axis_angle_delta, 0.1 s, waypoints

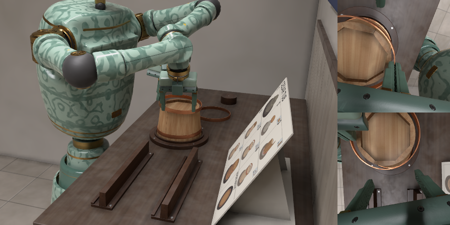R 470 -76 149, -13 28 -95, 89 45 1, 85. L 359 -8 141, -16 -3 -99, -95 -26 16, 2. Base. Camera 1056 -1100 586, -48 80 -36, 85 52 2

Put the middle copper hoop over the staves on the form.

right position: 0.0 0.0 0.0; rotation: -0.15 0.21 0.97 0.6
left position: 0.4 0.0 -0.6; rotation: -0.30 0.95 -0.01 7.6; gripper: 0.0
base: 0.0 0.0 0.0
